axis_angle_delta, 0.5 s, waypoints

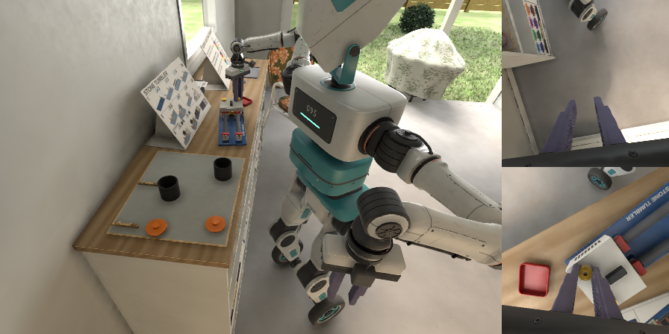R 108 -642 95, 0 0 -100, 93 38 0, 22. L 340 430 178, 0 0 -100, -82 58 0, 32. Base. Camera 640 590 750, -34 -69 -64, -90 43 2

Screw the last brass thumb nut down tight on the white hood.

right position: 0.0 0.0 0.0; rotation: 0.00 0.00 -1.00 63.0; gripper: 0.0
left position: 0.0 0.0 0.0; rotation: -0.63 -0.77 0.08 0.3
base: 0.0 0.0 0.0
